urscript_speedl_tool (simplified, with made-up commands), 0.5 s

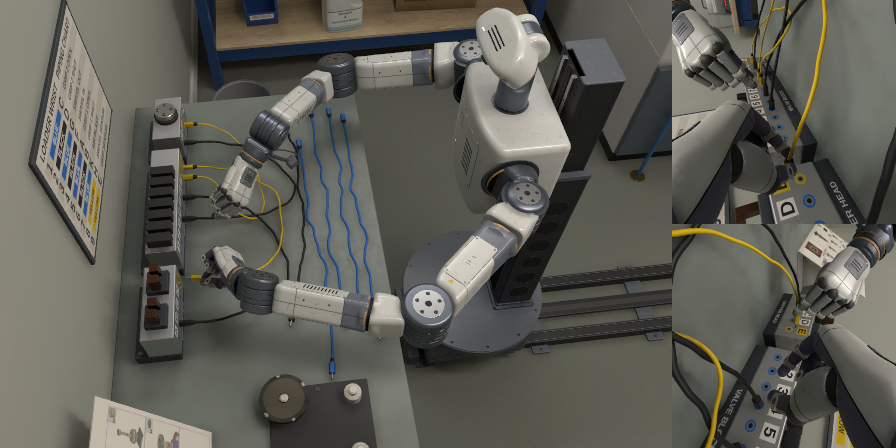R -297 1219 889, -78 63 -8, 11 0 -99, 9, tips 15 30 124, 15 64 125, 6 43 74, -10 40 66, -22 39 59. L -302 1238 716, -78 63 4, -5 1 -100, 0, tips 12 -36 124, 16 -56 126, 7 -44 67, -10 -42 59, -22 -41 54. Base. Camera 1322, -1 82 57, 100 2 0

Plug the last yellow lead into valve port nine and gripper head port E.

right: speedl(in_tool([0.000, 0.000, 0.000, 0.00, 0.00, 0.00]), a=5)
right: rq_move(232)
right: set_thumb([0.000, 0.000, 0.000])
right: set_index([0.000, 0.000, 0.000])
right: set_middle([0.000, 0.000, 0.000])
right: set_ring([0.000, 0.000, 0.000])
right: set_little([0.000, 0.000, 0.000])
left: speedl(in_tool([0.018, -0.008, 0.034, -0.27, -0.08, -0.19]), a=5)
left: rq_move(255)
left: set_thumb([0.000, 0.000, 0.000])
left: set_index([0.000, 0.000, 0.000])
left: set_middle([0.000, 0.000, 0.000])
left: set_ring([0.000, 0.000, 0.000])
left: set_little([0.000, 0.000, 0.000])
set_base([0.000, 0.000, 0.000])
